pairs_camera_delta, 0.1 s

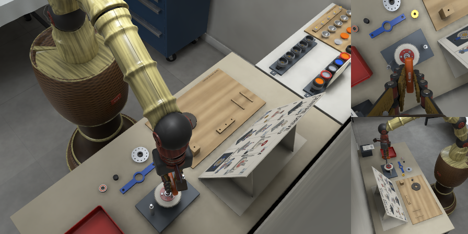R -10 186 885, -1 56 83, 95 -24 18, 15. Base. Camera 1039, 1 -56 -83

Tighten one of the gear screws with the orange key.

position x=+0 y=-2 z=-2 rotation rx=+0.0 ry=+5.6 rz=+8.3 grip=-15 | base forward=+0 left=+0 turn_left=+0.0
